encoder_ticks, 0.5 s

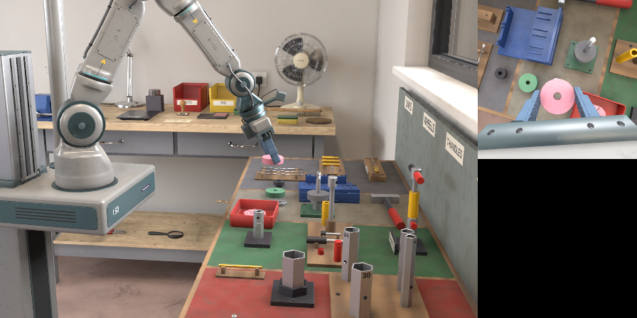R joints -29 21 -3 123 2 13 -1, 509 220 144, 37 17 -91, 43 -91 0, 56. Torso joints 563. Base. Camera 755 -1314 522, -21 95 -24, 98 22 0
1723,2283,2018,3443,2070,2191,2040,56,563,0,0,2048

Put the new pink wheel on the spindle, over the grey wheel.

1786,2394,1996,3238,2118,2284,1990,46,564,0,0,2048
